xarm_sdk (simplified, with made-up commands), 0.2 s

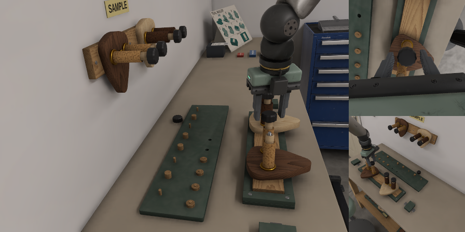R 399 72 160, 4 -14 -99, -95 -32 0, 51. Base. Camera 430 763 482, 27 -87 -42, -96 -26 -9
arm.set_servo_cartesian([399.3, 71.7, 160.2, 179.8, -8.6, -71.4])
arm.set_gripper_position(393)
base.move(0.0, 0.0, 0.0)

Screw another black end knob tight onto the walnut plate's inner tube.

arm.set_servo_cartesian([398.9, 72.5, 160.2, 179.8, -8.6, -66.4])
base.move(0.0, -0.2, 0.0)
